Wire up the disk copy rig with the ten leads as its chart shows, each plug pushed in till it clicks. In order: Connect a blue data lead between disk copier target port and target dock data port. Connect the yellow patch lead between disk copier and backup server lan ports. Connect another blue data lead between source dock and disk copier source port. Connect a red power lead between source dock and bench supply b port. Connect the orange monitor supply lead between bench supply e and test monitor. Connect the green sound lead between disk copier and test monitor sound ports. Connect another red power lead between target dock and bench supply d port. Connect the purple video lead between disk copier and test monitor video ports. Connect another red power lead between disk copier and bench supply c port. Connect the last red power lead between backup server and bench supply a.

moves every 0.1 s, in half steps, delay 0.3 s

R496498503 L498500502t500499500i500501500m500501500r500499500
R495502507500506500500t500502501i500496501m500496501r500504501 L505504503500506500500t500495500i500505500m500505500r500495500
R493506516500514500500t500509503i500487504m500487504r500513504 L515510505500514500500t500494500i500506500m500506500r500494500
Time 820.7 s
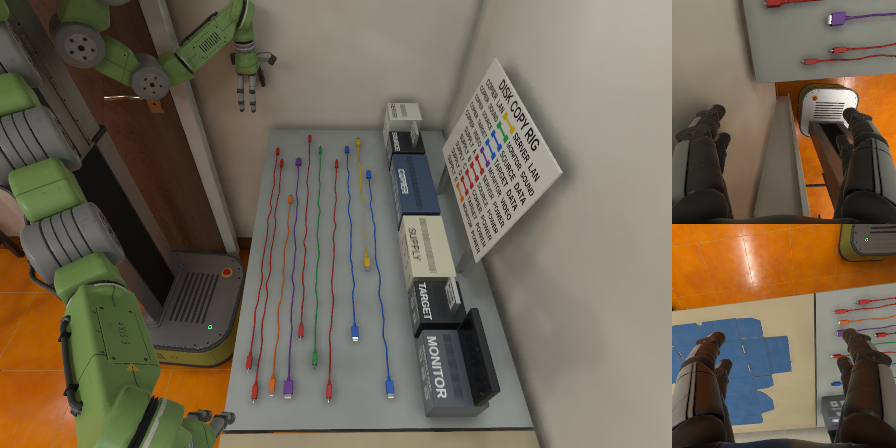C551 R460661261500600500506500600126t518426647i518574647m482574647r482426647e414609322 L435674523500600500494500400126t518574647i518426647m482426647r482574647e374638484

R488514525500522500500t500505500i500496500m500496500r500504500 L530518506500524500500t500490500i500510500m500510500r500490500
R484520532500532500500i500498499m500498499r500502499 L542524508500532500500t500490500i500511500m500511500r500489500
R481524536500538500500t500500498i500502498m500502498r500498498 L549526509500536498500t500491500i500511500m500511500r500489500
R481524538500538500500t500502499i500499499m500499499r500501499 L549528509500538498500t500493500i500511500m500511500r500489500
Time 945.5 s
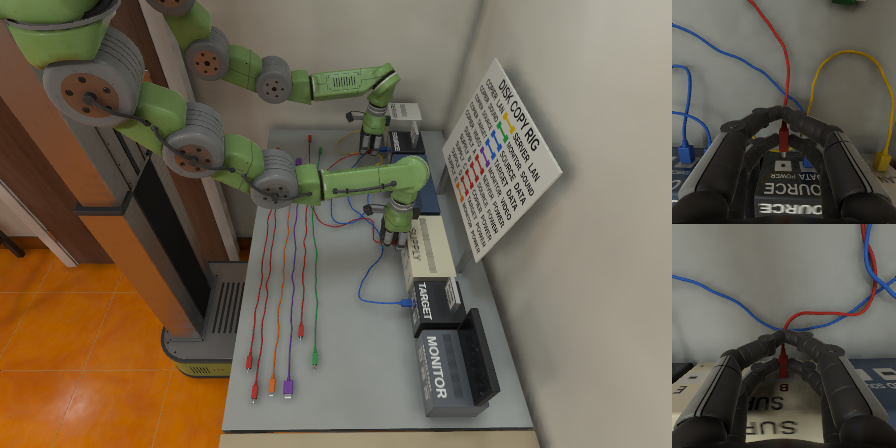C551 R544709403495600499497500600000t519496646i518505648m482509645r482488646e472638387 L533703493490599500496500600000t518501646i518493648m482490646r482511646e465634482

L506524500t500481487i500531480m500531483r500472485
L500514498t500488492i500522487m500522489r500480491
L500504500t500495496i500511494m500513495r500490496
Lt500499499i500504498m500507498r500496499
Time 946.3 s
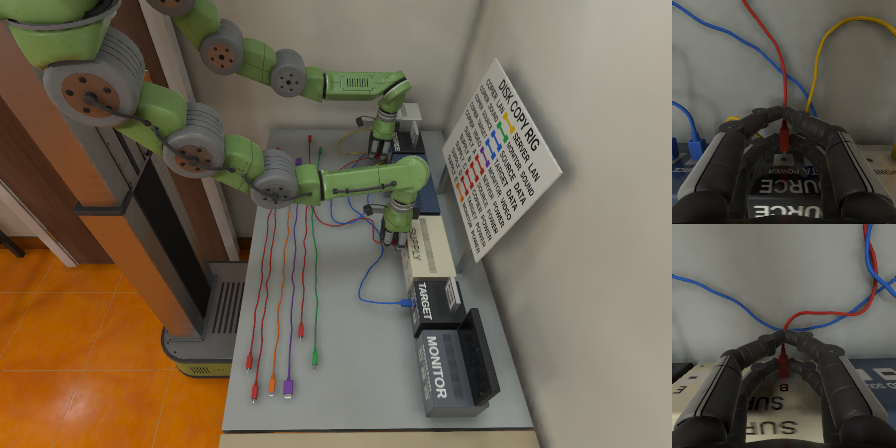C551 R544709403495600499497500600000t519496646i518505648m482509645r482488646e472638387 L538709494489599500498500600000t518504646i518492647m482489647r482513647e470632483

hold
L500500500500500502500
L502500500
L506498500
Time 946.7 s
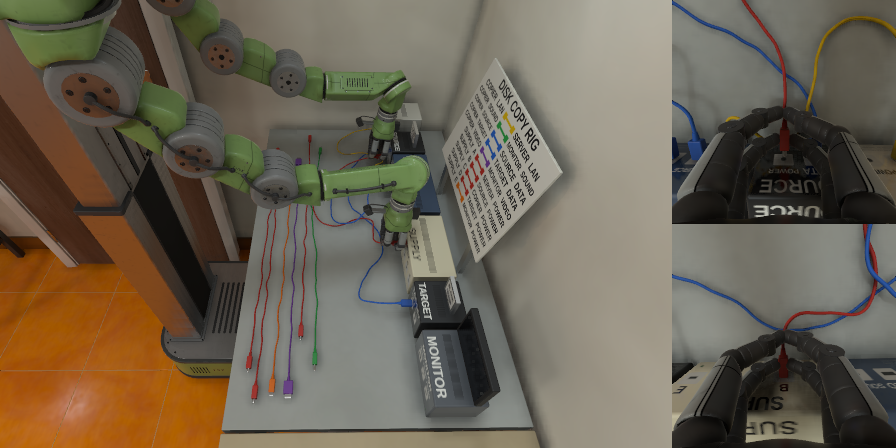C551 R544709403495600499497500600000t519496646i518505648m482509645r482488646e472638387 L538709494489599500498500600000t518505645i518493647m482489647r482513647e470632483

L506500498
L508498498t500496499i500504498
L508500498t500484492i500522487m500525487r500476488
L510498500t500472483i500538472m500540473r500460474
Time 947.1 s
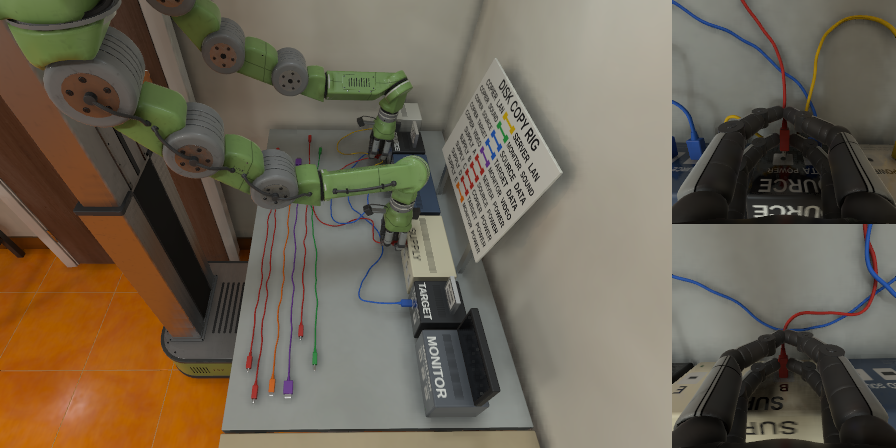C551 R544709403495600499497500600000t519496646i518505648m482509645r482488646e472638387 L539709494488599500498500600000t518505645i518493647m482489647r482513647e472631483

L506498500t500466475i500546460m500547461r500453463
L506496500502500500500t500467476i500546461m500547462r500454464
L504496500t500468477
hold
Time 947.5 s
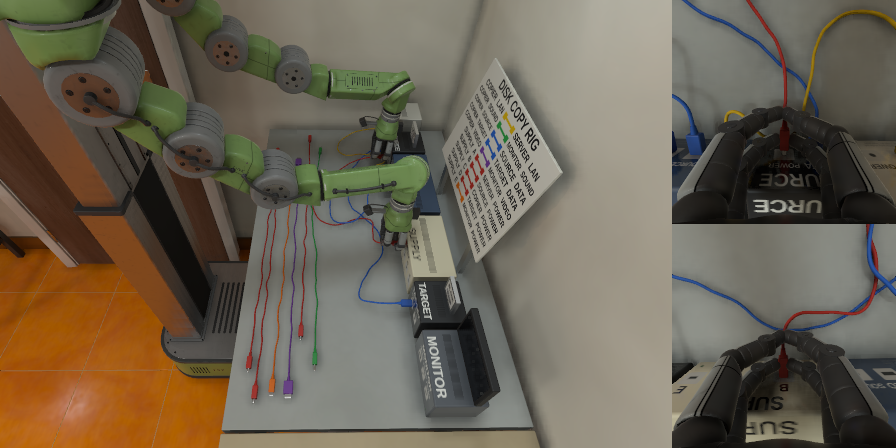C551 R544709403495600499497500600000t519496646i518505648m482509645r482488646e472638387 L541709494487599499498500600000t518503645i518493646m482490647r482512646e474629483

Li500547461
Lt500468477
hold
Lt500468477i500548460
hold
L506496500
L510496500
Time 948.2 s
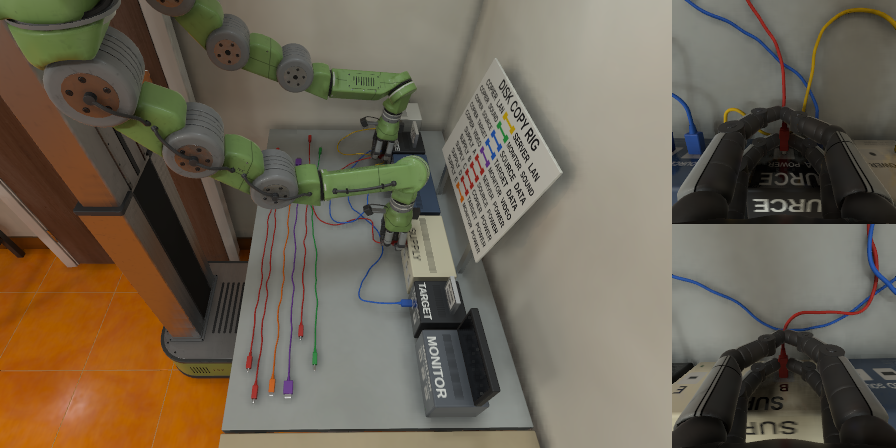C551 R544709403495600499497500600000t519496646i518505648m482509645r482488646e472638387 L541709494487599500498500600000t518501645i518492647m482490647r482511646e475628483

L512496500
L514494500
L516494501
L518494501
hold
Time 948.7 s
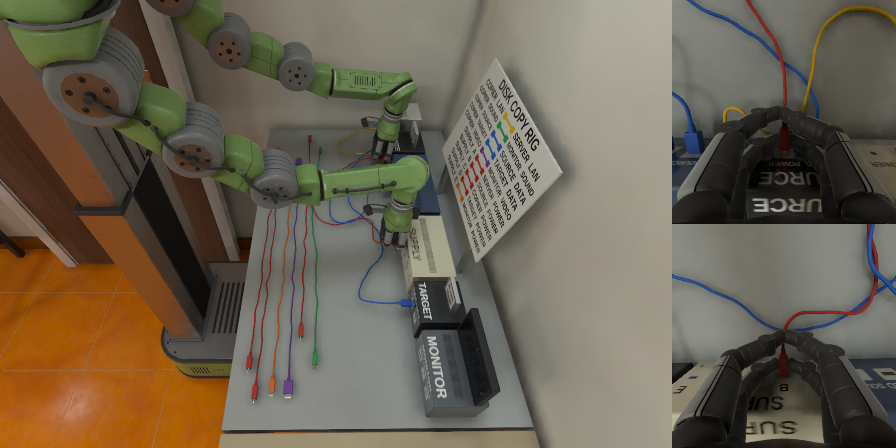C551 R544709403495600499497500600000t519496646i518505648m482509645r482488646e472638387 L541709494486599500498500600000t518500645i518492647m482491647r482511646e477627483

L516494503500502496500
L502502500500500500500
hold
Lt500470476i500548460r500455465
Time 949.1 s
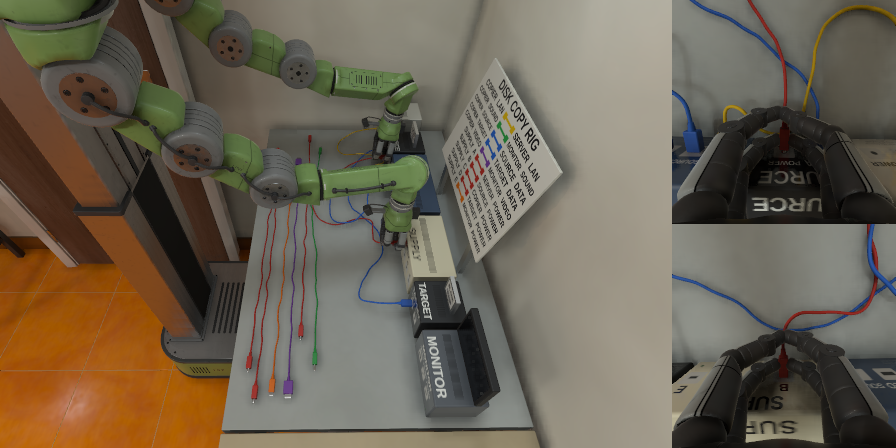C551 R544709403495600499497500600000t519496646i518505648m482509645r482488646e472638387 L542709494486599500497500600000t518500645i518492647m482491647r482511646e478626483

Li500547460
Lt500471476i500546460
Lt500472476
L502498500t500478482i500539469m500540471r500461473
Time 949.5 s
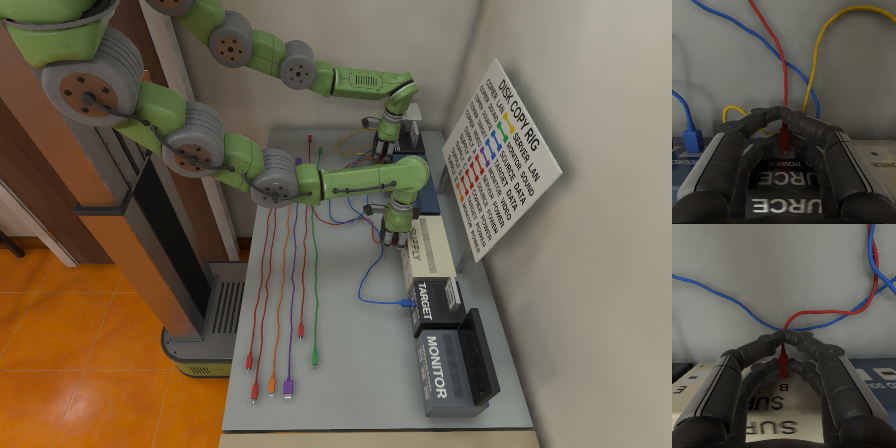C551 R544709403495600500497500600000t519496646i518505648m482509645r482488646e472638387 L542709493486599500497500600000t518500645i518492647m482491646r482511646e477627483

L500494498t500484487i500532478m500533479r500468481
L500492498t500490493i500522487m500525487r500476488
Lt500495497i500512494m500516493r500485494
Lt500502500i500501500m500506498r500495498
L500496500t500502500i500501500
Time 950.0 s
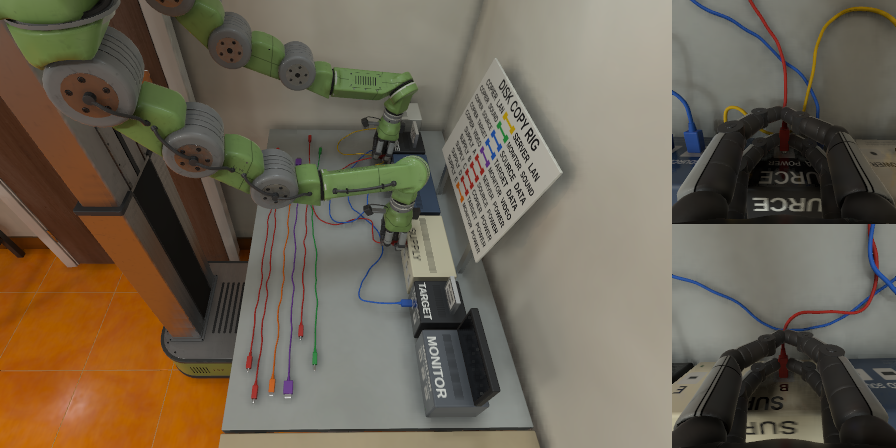C551 R544709403495600500497500600000t519496646i518505648m482509645r482488646e472638387 L541709493486599500497500600000t518502643i518493646m482490647r482512646e477627483

Li500501500r500494498
L502498500
L504498500t500494496i500509495m500515493r500485494
L508496500t500481488i500527481m500533480r500467481
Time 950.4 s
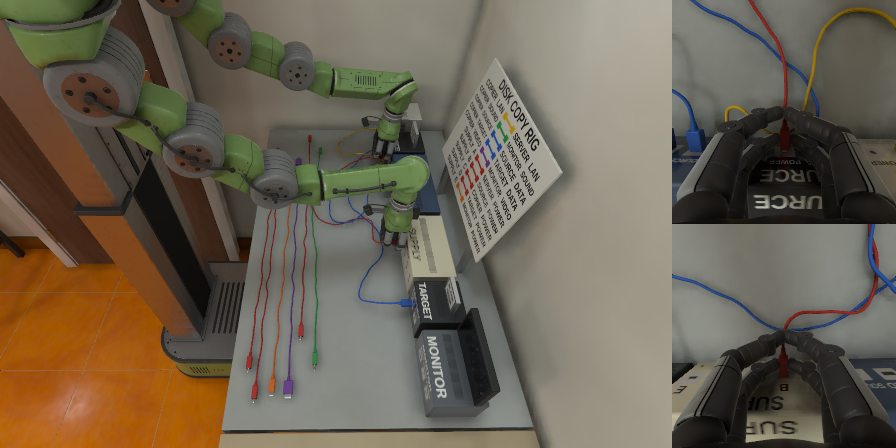C551 R544709403495600500497500600000t519496646i518505648m482509645r482488646e472638387 L542709493486599500497500600000t518506644i518492646m482489647r482513647e476627483

L510496500t500477485i500532476m500539474r500462476
L512496500t500485491i500523485m500530482r500470484
L514496500t500492496i500514493m500521490r500480491
L514496500t500499500i500504499m500512495r500490496
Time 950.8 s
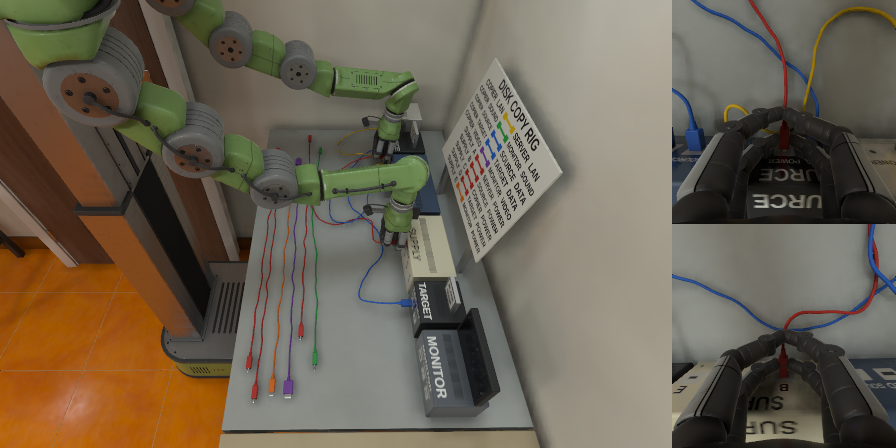C551 R544709403495600499497500600000t519496646i518505648m482509645r482488646e472638387 L542709494485599500497500600000t518504642i518494644m482490647r482512646e478626483

L500500500500500500500t500502501i500500501m500506497r500495498
L500498500i500500501
Lm500507497
hold
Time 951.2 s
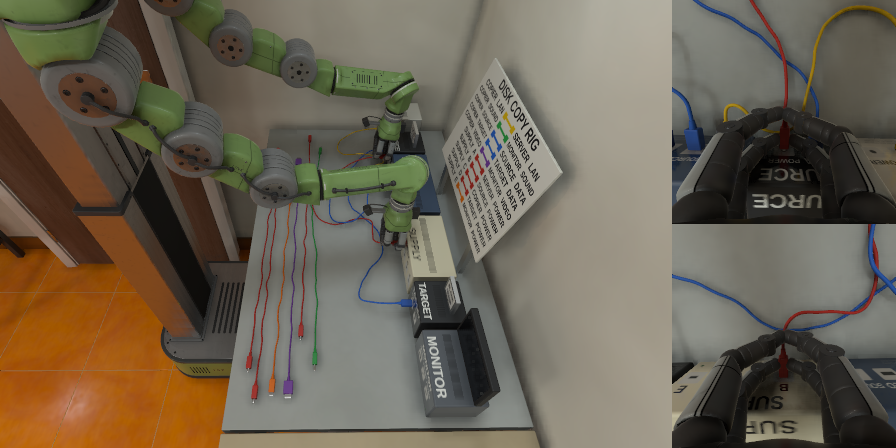C551 R544709403495600499497500600000t519496646i518505648m482509645r482488646e472638387 L542709494486599500497500600000t518505643i518493645m482490647r482512647e478626483

Lt500499500i500502499
hold
Lt500495498i500508496m500513494r500488495
Lt500482489i500526483m500531482r500469483
Lt500475483i500535472m500541471r500459473
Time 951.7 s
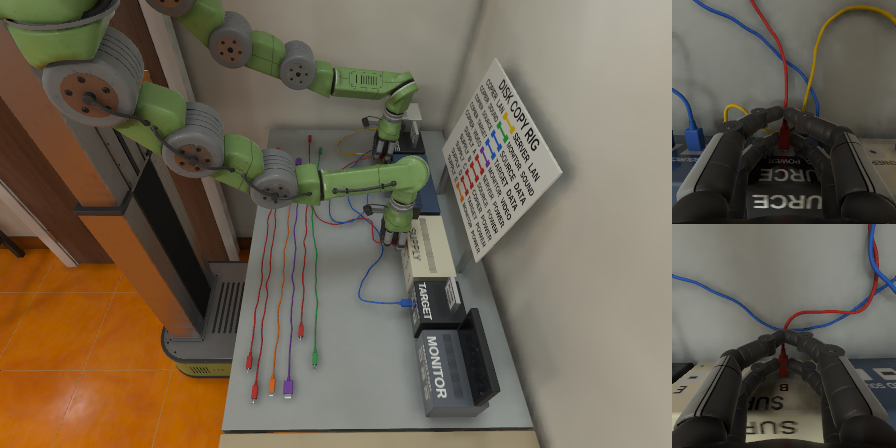C551 R544709403495600500497500600000t519496646i518505648m482509645r482488646e472638387 L542709494486599500497500600000t518506644i518492646m482489647r482513647e477627483

Lt500482489i500527482m500534480r500467481
Lt500490494i500517490m500525487r500476488
Lt500497498i500508496m500515493r500486494
Lt500502501i500500501m500506498r500495498
Li500500501
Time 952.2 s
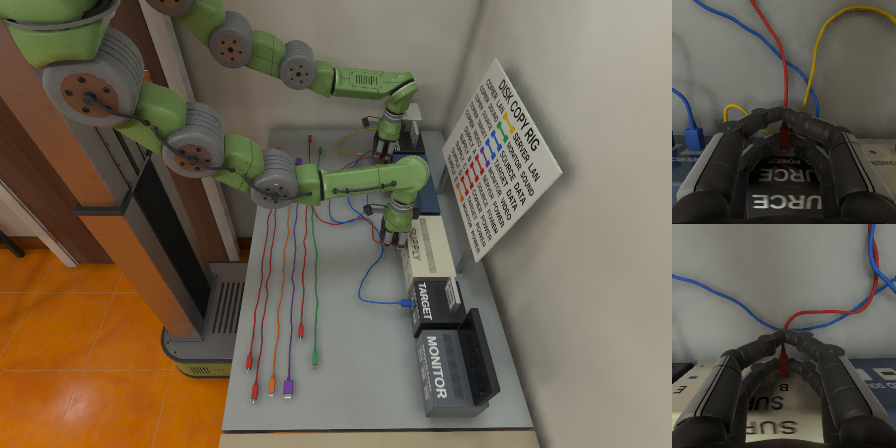C551 R544709403495600499497500600000t519496646i518505648m482509645r482488646e472638387 L542709494486599500497500600000t518503642i518493645m482490647r482512646e477627483

Lt500501501
Lt500497499i500506498m500511496r500490497
Lt500484491i500524485m500530483r500471485
Lt500474480i500537468m500544467r500457469
Lt500476482i500535471m500543469r500458471
Lt500483488i500527480m500535477r500466479
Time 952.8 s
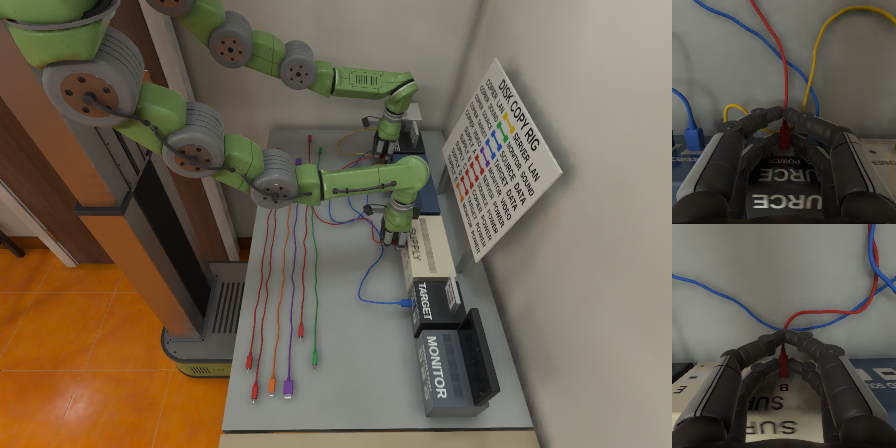C551 R544709403495600499497500600000t519496646i518505648m482509645r482488646e472638387 L542709494486599500497500600000t518505643i518494645m482490647r482512647e477627483

Lt500490494i500520488m500527485r500474486
Lt500496498i500512495m500518491r500483492
Lt500502502i500502501m500508497r500493498
Lt500503503i500500502m500506498r500495499
Lt500502502
Lr500494498
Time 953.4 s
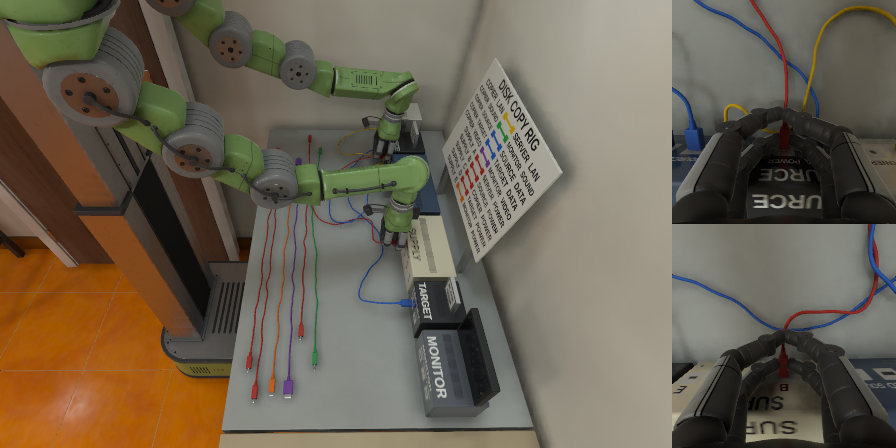C551 R544709403495600499497500600000t519496646i518505648m482509645r482488646e472638387 L542709494486599500497500600000t518504642i518493645m482490647r482512646e477627483

Lt500490494i500515491m500521489r500480490
L502496498500502498500t500478485i500532476m500537475r500463477
L500498498500502490500t500471477i500540463m500547462r500453464
L498498500501500482500t500478485i500532475m500540472r500460474
L498498500501500478500t500482489i500529481m500535478r500466479
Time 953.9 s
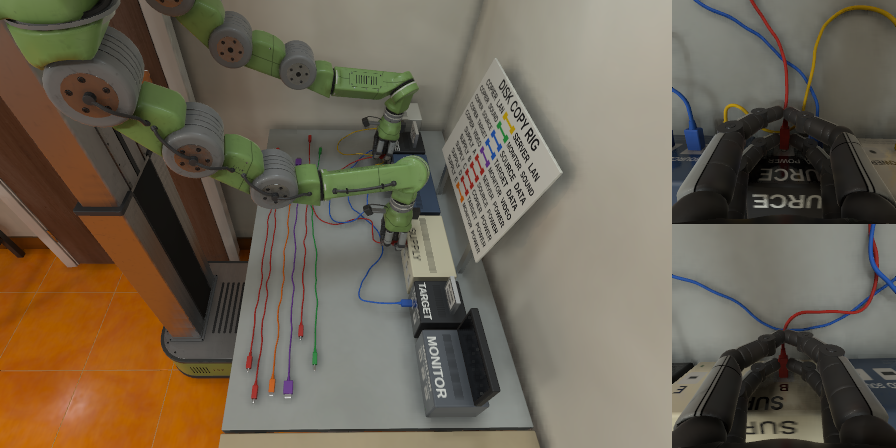C551 R544709403495600499497500600000t519496646i518505648m482509645r482488646e472638387 L542709494486599500497500600000t518505643i518493646m482490647r482513647e477627483

L498498498501500480500t500472481i500541465m500546462r500454464
Lt500471481i500542465
Lt500471481i500543464
Lt500471481i500544464m500546463
